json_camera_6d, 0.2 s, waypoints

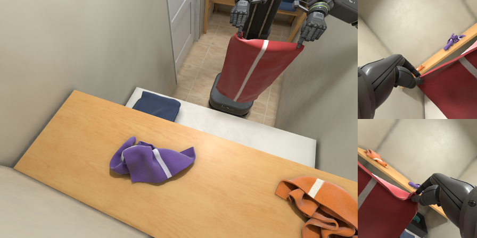R 238 -338 705, -10 90 43, -32 38 -87, 0, tips 13 37 104, 13 49 106, 5 38 53, -8 36 47, -18 35 42. L 444 -272 659, -26 84 47, 32 -38 87, 0, tips 12 -33 105, 14 -42 105, 5 -38 53, -8 -36 47, -18 -35 42. Base. Camera 1009, -6 -46 -89
{"right": {"position": [0.238, -0.338, 0.705], "rotation": [0.941, 0.223, -0.253, -0.323, 0.380, -0.867], "gripper": 0.000, "thumb": [0.013, 0.037, 0.104], "index": [0.013, 0.049, 0.106], "middle": [0.005, 0.038, 0.053], "ring": [-0.008, 0.036, 0.047], "little": [-0.018, 0.035, 0.042]}, "left": {"position": [0.444, -0.272, 0.659], "rotation": [-0.911, -0.375, 0.171, 0.320, -0.382, 0.867], "gripper": 0.000, "thumb": [0.012, -0.033, 0.105], "index": [0.014, -0.042, 0.105], "middle": [0.005, -0.038, 0.053], "ring": [-0.008, -0.036, 0.047], "little": [-0.018, -0.035, 0.042]}, "base": [0.000, 0.000, 0.000]}

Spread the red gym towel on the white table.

{"right": {"position": [0.239, -0.331, 0.719], "rotation": [0.941, 0.224, -0.253, -0.323, 0.380, -0.867], "gripper": 0.000, "thumb": [0.020, 0.076, 0.076], "index": [0.024, 0.005, 0.075], "middle": [0.005, 0.037, 0.053], "ring": [-0.008, 0.036, 0.047], "little": [-0.018, 0.034, 0.043]}, "left": {"position": [0.444, -0.265, 0.672], "rotation": [-0.911, -0.375, 0.172, 0.321, -0.382, 0.867], "gripper": 0.000, "thumb": [0.019, -0.074, 0.077], "index": [0.024, -0.003, 0.074], "middle": [0.005, -0.038, 0.053], "ring": [-0.008, -0.036, 0.047], "little": [-0.018, -0.035, 0.043]}, "base": [0.000, 0.000, 0.000]}
